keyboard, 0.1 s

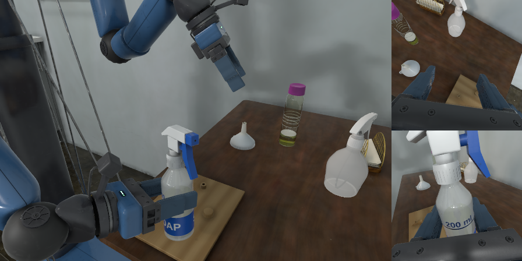R -28 318 358, 82 17 54, 57 -13 -81, 55. L 91 162 549, 55 82 -12, -18 -2 -98, 80. Base. Camera 444, 0 47 88, 100 0 0

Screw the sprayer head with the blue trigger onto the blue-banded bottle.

R> a5 f4 w6 i3 e2 x9 L> w1
